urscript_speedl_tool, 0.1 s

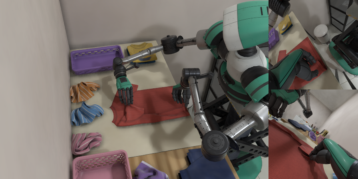R -19 974 915, 17 84 -52, 24 -55 -80, 0, tips 13 41 126, 21 47 124, 3 52 126, -13 47 122, -27 49 109. L 253 944 884, 6 94 -33, 18 -34 -92, 25, tips 15 -27 124, 21 -67 125, 4 -67 125, -13 -67 121, -28 -69 109. Base. Camera 1772, 0 69 72, 100 0 0

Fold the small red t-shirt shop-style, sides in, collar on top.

speedl(in_tool([0.010, -0.024, -0.003, -0.02, -0.04, 0.05]), a=5) # right
rq_move(255) # right
set_thumb([0.000, 0.000, 0.000]) # right
set_index([0.000, 0.000, 0.000]) # right
set_middle([0.000, 0.000, 0.000]) # right
set_ring([0.000, 0.000, 0.000]) # right
set_little([0.000, 0.000, 0.000]) # right
speedl(in_tool([0.000, 0.000, 0.000, 0.00, 0.00, 0.00]), a=5) # left
rq_move(190) # left
set_thumb([0.000, 0.000, 0.000]) # left
set_index([0.000, 0.000, 0.000]) # left
set_middle([0.000, 0.000, 0.000]) # left
set_ring([0.000, 0.000, 0.000]) # left
set_little([0.000, 0.000, 0.000]) # left
set_base([0.000, 0.000, 0.00])
